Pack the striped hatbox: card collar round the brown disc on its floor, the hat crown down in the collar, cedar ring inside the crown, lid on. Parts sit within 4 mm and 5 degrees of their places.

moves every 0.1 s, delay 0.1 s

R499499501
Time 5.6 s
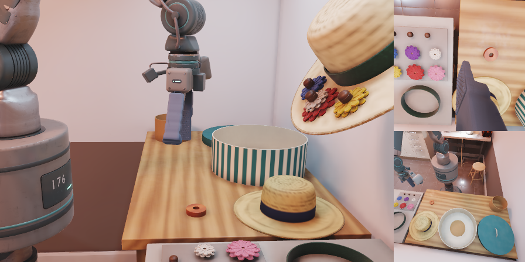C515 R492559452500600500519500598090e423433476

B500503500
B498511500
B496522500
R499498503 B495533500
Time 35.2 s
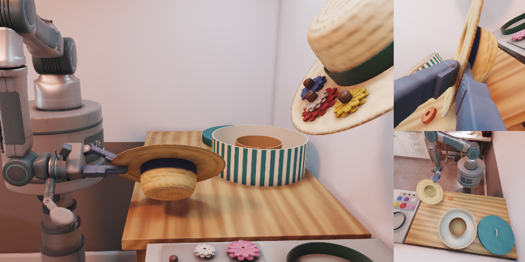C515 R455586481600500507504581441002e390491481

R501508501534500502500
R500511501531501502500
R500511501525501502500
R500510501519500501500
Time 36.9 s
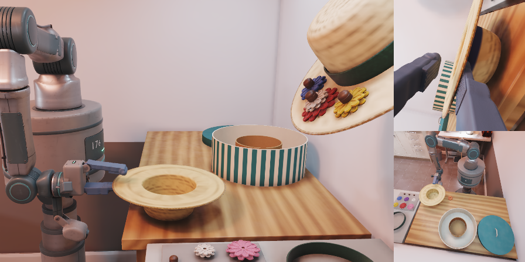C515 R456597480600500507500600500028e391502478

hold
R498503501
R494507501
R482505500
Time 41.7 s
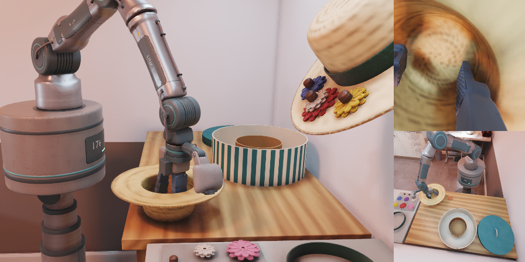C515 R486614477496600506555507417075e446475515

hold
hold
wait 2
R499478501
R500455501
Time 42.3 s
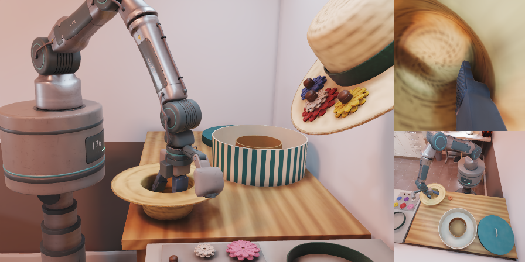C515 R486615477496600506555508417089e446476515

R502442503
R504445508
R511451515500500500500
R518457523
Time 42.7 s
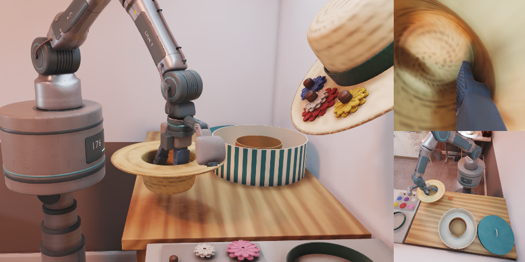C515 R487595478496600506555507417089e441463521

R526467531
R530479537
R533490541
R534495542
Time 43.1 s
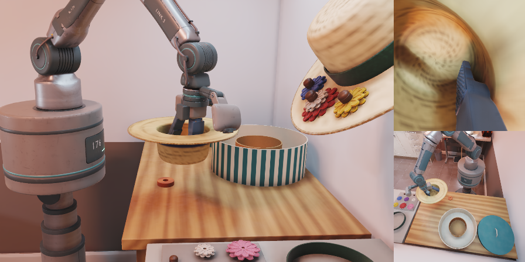C515 R498581490496600505555507417089e442456531

R533498543
R533499542
R534499542
R534500542
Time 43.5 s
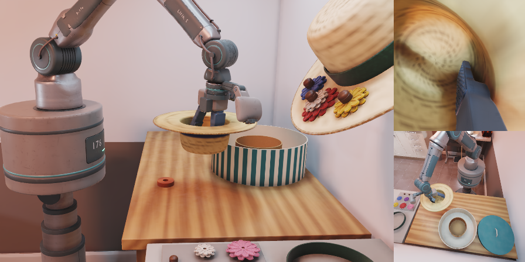C515 R512580508495600505555507417089e449457541

R533499542
R533499542
R534499542
R534499542
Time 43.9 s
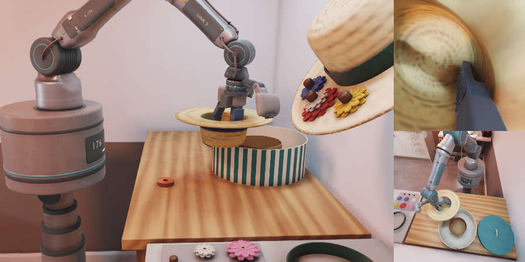C515 R527580526495600505555507417089e457461550

R533499542
R533499542
R534499542
R534500541
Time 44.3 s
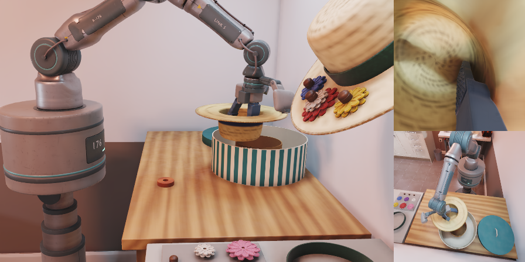C515 R542580544495600505555507417089e464468559

R533500541
R531500538
R519499524
R506499508
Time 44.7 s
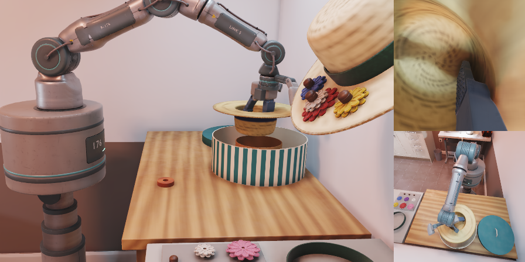C515 R556581561495600505555507417089e472479568

hold
R498498499
hold
hold
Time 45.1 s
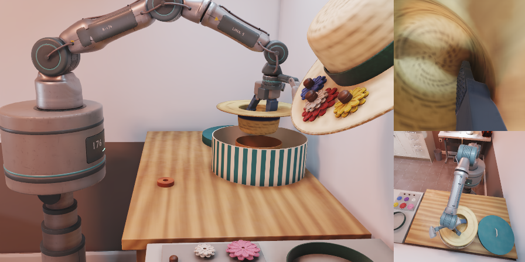C515 R558581563496600506555507417089e473481569

R498498499
R498498497
hold
R499498499
hold
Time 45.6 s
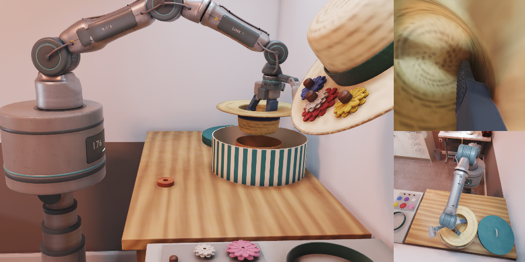C515 R558581563496600506555507417089e473481569

hold
R500517500
R502536500
R502546500
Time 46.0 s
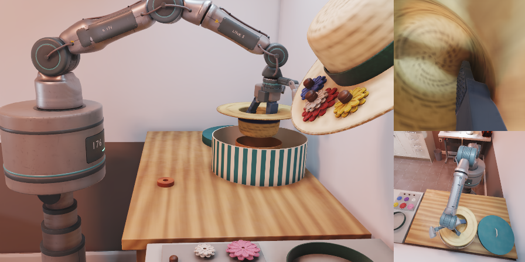C515 R559588563495600506555507417089e475486568

R500542500
R498539500
R498534500
R499526500
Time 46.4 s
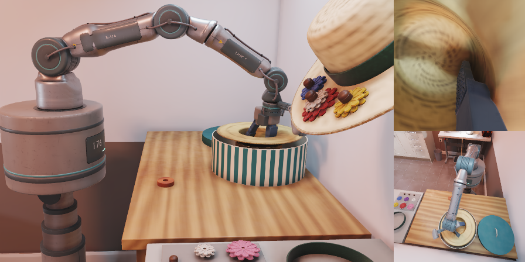C515 R559606563495600506555507417089e478497568

R499516500
R498506500
hold
hold
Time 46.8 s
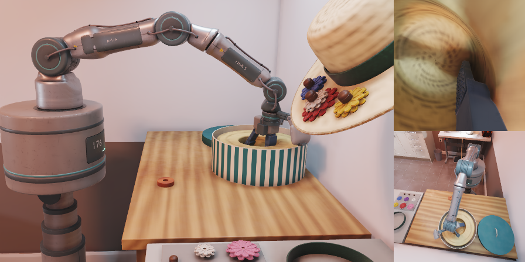C515 R559610563496600506555507417089e479499568

hold
R498500500500500500490
R498500500500500500490
R498500500500500500490
R499499500500500500483
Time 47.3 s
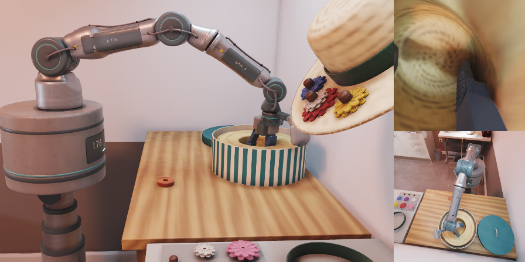C515 R559611563496600506555507417079e479499568

R499498500
hold
hold
hold
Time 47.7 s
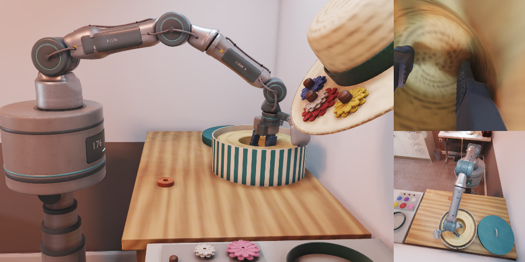C515 R559611563496600506555507417062e479500568

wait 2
R496487504
R494473507
R495454506
R495442501
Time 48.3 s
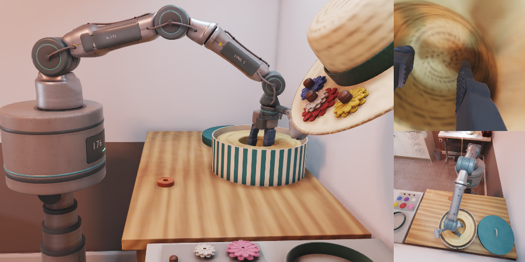C515 R558601565496600506555507417062e477491569

R489438495500498500500
R478445490500495500503
R462463483499489500500
R448482477499484499503
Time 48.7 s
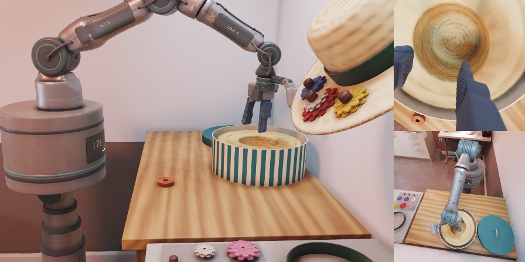C515 R552580562497600505560506420065e470476569

R441494474499482499500
R440497473499482499500
R440499473499482500500
R440499474499482500504
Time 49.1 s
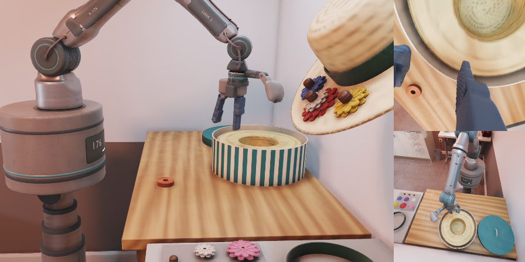C515 R527578551498600503579503438066e456456564

R440499474499482500500
R440499474499483499500
R441504474499482499500
R444512476499481500503
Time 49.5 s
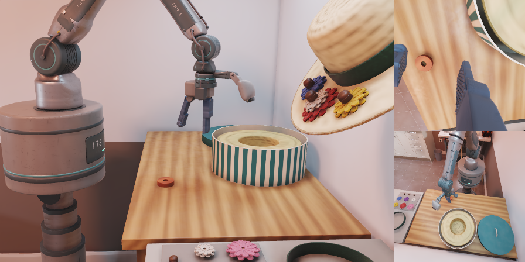C515 R502578540500600501592501461070e443444559

R454526480499485500500
R465539485499490500500
R478549491
R488549496
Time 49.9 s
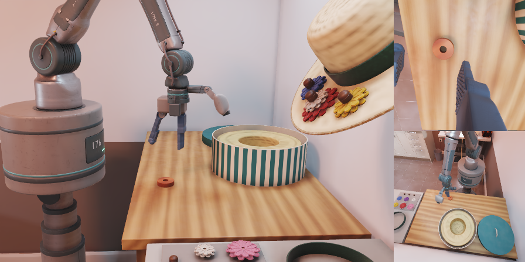C515 R484591531501600500598500481073e439443552

R495531499
hold
R499498501
hold
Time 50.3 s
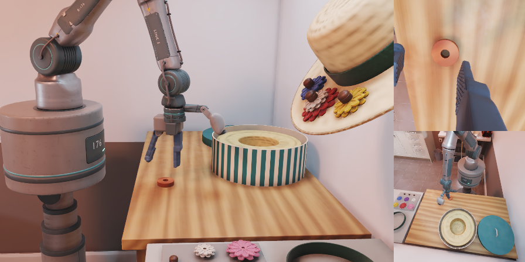C515 R482602531500600500598500480073e447451547

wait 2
R500499501
hold
R500499501
hold
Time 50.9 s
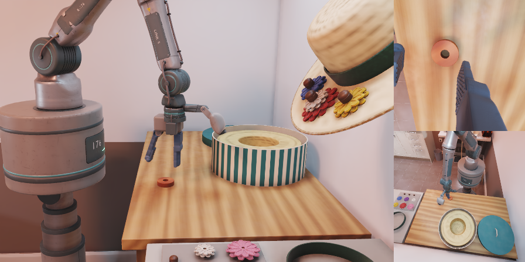C515 R483602531500600500598500480073e447451548

hold
R501518502
R501535503500500500493
R499536503
R496523502500500500491
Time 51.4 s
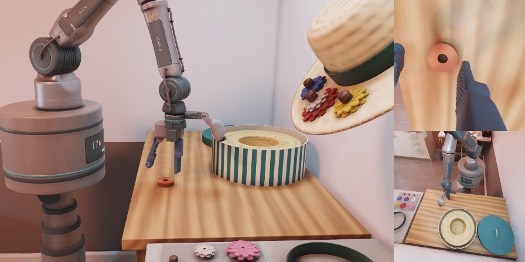C515 R483610531500600500598500480073e452457546

R495513501
R497507501
R499503501
hold
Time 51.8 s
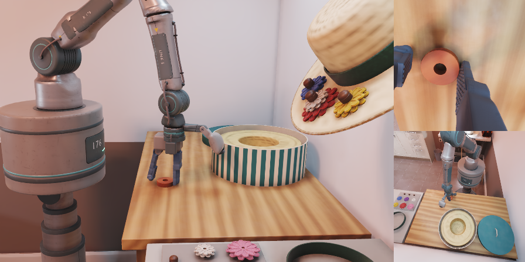C515 R482618532499600500598501480064e456463544

hold
R499499500499500500478
hold
hold
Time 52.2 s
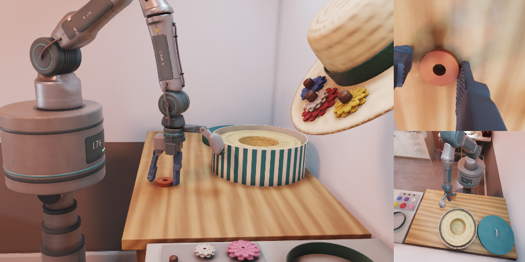C515 R482618532499600500598500480064e456463544

hold
hold
hold
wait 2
R500475501
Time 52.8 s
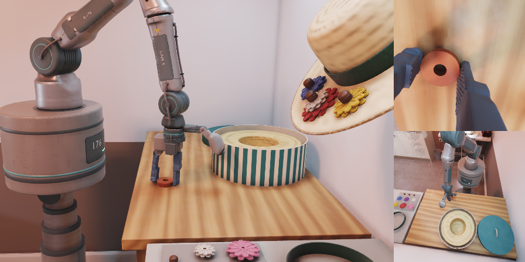C515 R482618531499600499598501480053e456463544

R500452501
R500441502
R503444503
R511448507501499500500
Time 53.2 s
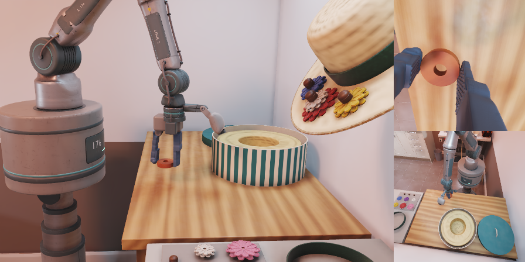C515 R482600532500600499598500480053e447451548

R518454512501496500500
R522466514500490500500
R524478516500485500500
R528487517500482500500
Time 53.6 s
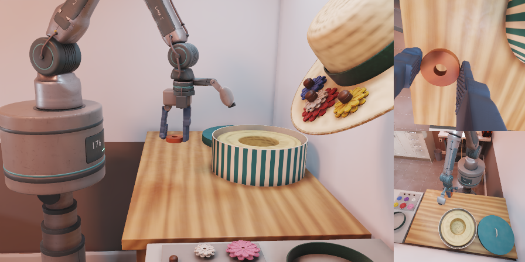C515 R490583537500600499600500490053e438441556

R531491519500481500500
R534495522500481500500
R537498523501481499500
R538499524501481499500
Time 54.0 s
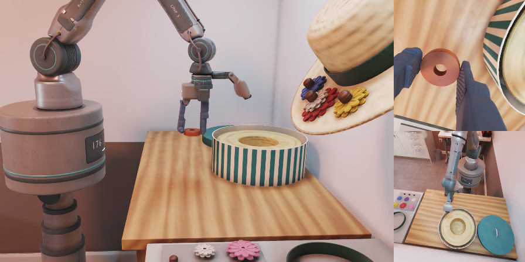C515 R504580545499600499598501518053e442443561

R537499524500481499500
R537499524500481499500
R538499523500481499500
R538499523501481500500
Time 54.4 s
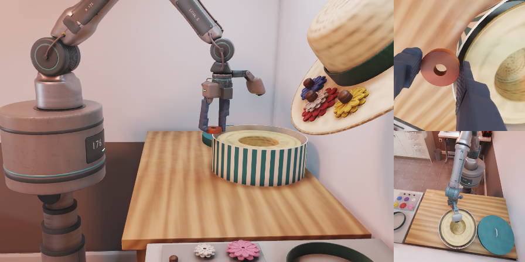C515 R521580555500600499589501546053e450450566

R538499523501481500500
R538499523500481499500
R537499524500482499500
R537499523500482499500
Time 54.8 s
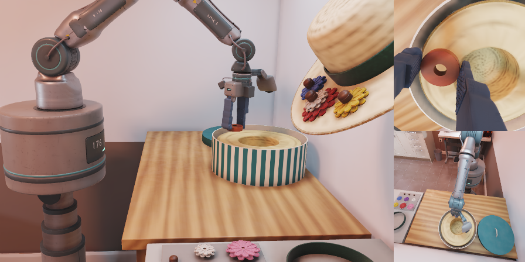C515 R537580565499600499572501569053e459459571

R537500523501481499500
R535504521501482499500
R530507518500485499500
R517506511500492499500
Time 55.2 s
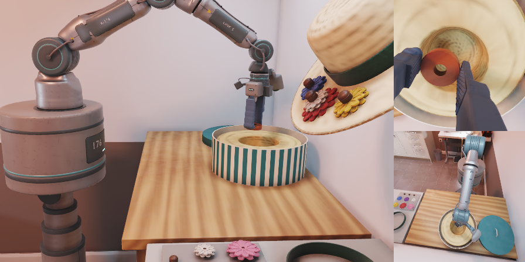C515 R553581575499600499551501586053e468471576

hold
hold
hold
hold
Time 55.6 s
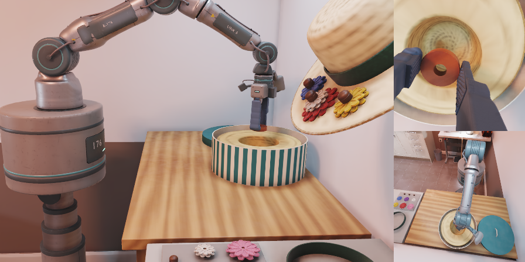C515 R556582577500600500548500588053e470475578

hold
hold
R498498498
hold
hold
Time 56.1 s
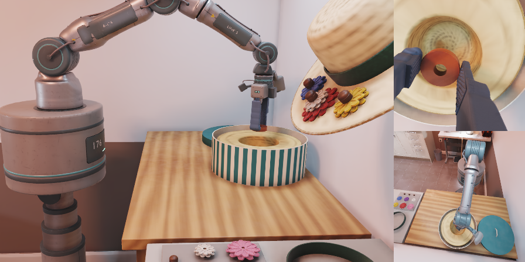C515 R556582577500600500548500588053e470475578

hold
R500518499
R500537499
R500548499
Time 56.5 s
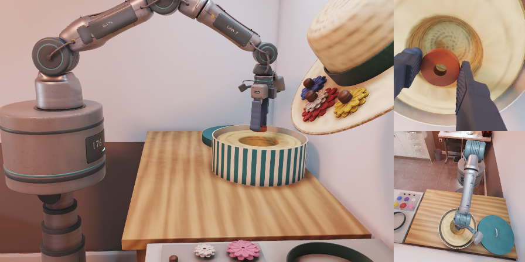C515 R556585577500600500548500588053e471477578

R499544500
R498541500
R498535500
R498525499
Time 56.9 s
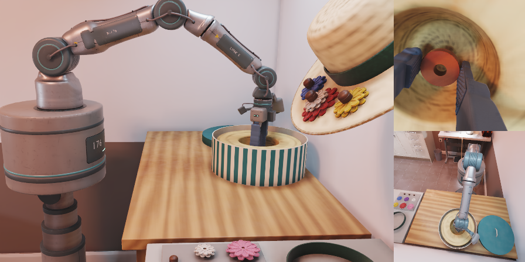C515 R556605577500600500548501588053e476488578

R499514499
R499505499
hold
hold
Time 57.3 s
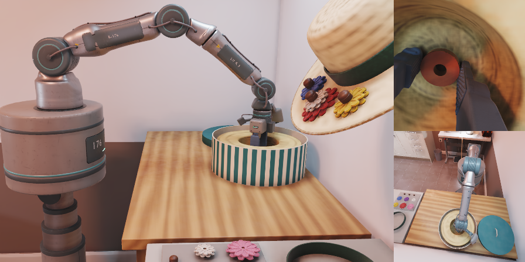C515 R556613576500600499548500588053e478493578

R498500500500499500512
hold
hold
hold
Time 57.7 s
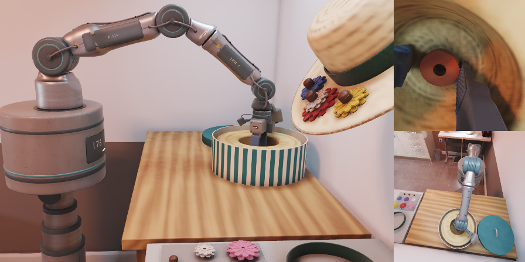C515 R556613576500600499547500588065e478493578

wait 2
R499489501
R500475503
R501455503
R500442502
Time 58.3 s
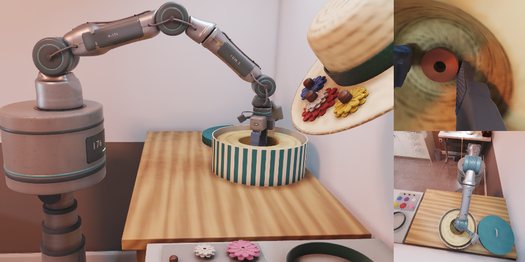C515 R556608577500600499547500588065e477490578

R498437506
R497442516501499501495
R495459535500494501500
R493478551500489500490
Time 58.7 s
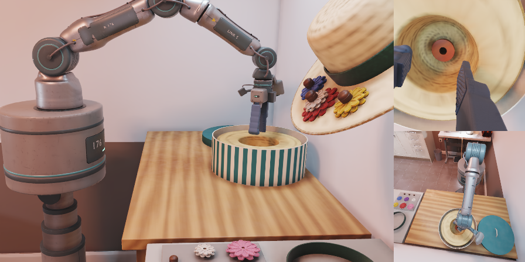C515 R556584581501600500547500588065e471476580

R492492561500487500500
R492496562500488500495
R491499562500489501500
R492499562501489500496
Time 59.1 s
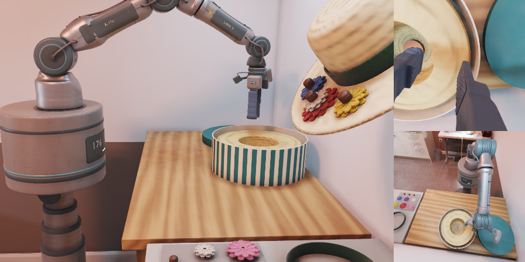C515 R554578605501600499531501595050e468473592

R492499562501488500500
R491498562501488500495
R491499562501488500500
R492500561501488500495
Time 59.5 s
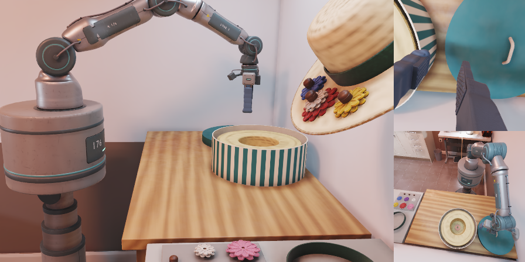C515 R550578632500600499514501599041e466476606

R492505560500488500500
R492512556500488500500
R494528540501492500500
R497539521
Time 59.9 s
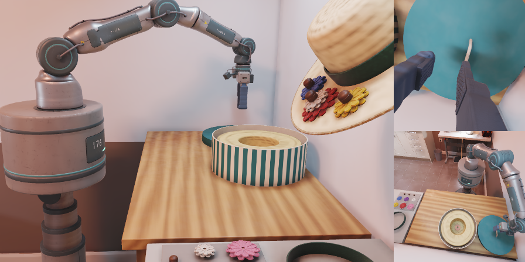C515 R547581658500600499496501600036e465487620

R498529507
hold
hold
R498498498
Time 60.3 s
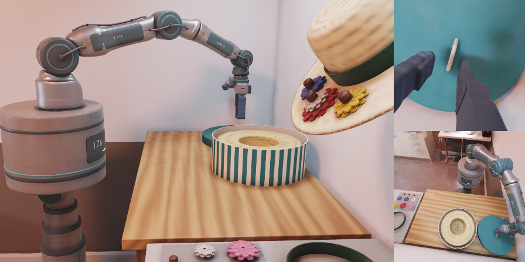C515 R547593664500600500493500600036e467495623

R499503498
R501522496
R501540494500500500484
R500541492
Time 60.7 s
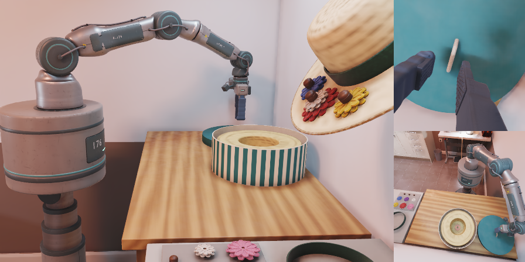C515 R547599663500600500494500600036e468501623

R500525493
R499509495
R498501498
hold
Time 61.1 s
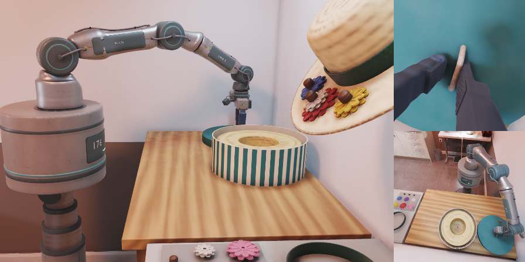C515 R548609661500600500493500600020e469505623

R499499499500500499480
hold
hold
hold
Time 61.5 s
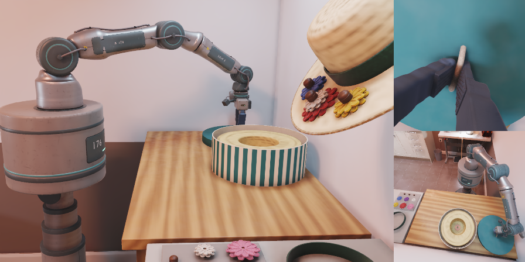C515 R548609661500600500494500600007e469505623

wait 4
R498497499
hold
R498497500
hold
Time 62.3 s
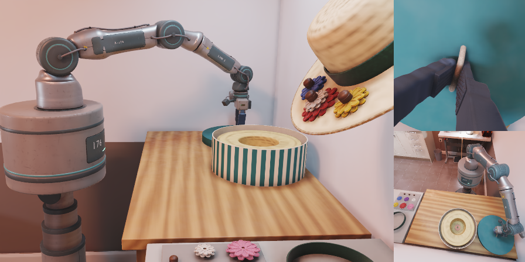C515 R547609661500600500494500600007e469504623

hold
R498474499
R499450499
R499437499
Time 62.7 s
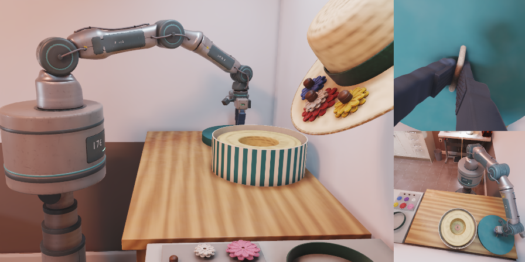C515 R547606661500600500493500600007e469502623

R498441496
R500445486
R501452474
R501468459
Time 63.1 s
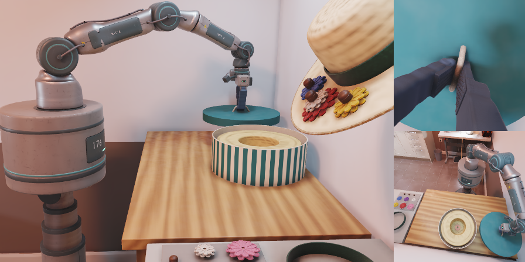C515 R548581659501600500493500600007e465486620

R502483448
R502493443
R502497442
R501498442
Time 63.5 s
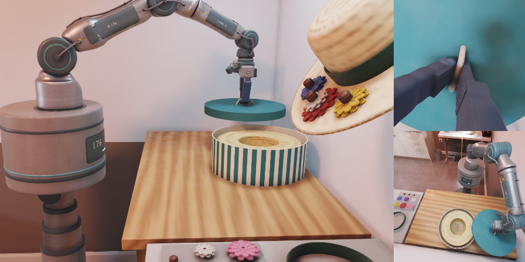C515 R549572639501600500493500600007e464474608

R502498443
R502498443
R502498442
R502498442
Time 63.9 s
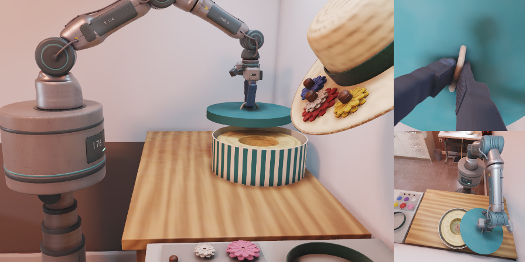C515 R550573614501600500493500600007e465469596

R502498443
R502498443
R503499443
R502504446
